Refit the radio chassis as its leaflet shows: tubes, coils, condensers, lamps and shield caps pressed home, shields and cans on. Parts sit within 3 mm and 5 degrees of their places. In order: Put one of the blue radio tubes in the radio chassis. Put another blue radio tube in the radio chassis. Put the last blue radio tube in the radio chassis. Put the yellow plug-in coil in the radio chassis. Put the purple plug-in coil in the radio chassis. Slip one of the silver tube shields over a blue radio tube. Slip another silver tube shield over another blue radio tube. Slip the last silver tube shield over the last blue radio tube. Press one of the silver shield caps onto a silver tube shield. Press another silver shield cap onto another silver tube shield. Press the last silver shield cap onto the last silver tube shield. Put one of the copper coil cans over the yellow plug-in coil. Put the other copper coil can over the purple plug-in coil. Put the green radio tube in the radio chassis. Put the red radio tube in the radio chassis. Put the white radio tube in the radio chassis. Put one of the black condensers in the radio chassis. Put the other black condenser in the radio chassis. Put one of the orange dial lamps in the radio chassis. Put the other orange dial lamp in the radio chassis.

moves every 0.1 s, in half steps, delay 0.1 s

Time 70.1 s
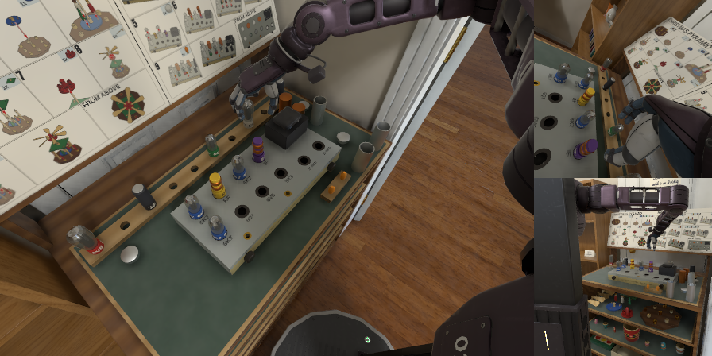C556 R495600361495600502402495483050t513508605i520571605m505571606r492533555l482533550e579536345

hold
R515504490499496497500
R534512491499492497500
R558520493501484498500
R576524494501478498500
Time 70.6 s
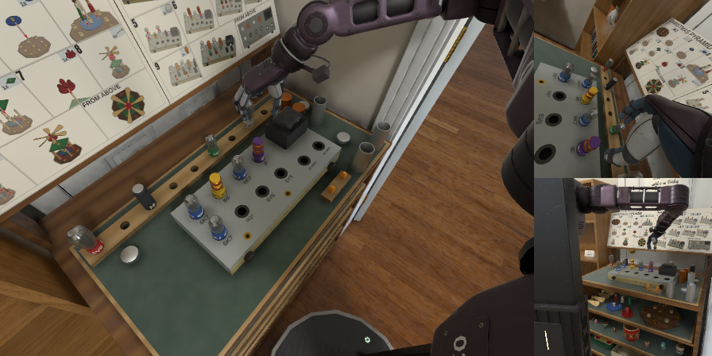C556 R499602361495600502402496479050t513508605i520571605m505571606r492533555l482533550e583535344

R588528494499472497500
R590530495498466495500
R587530495500464496500
R583530495499462497500
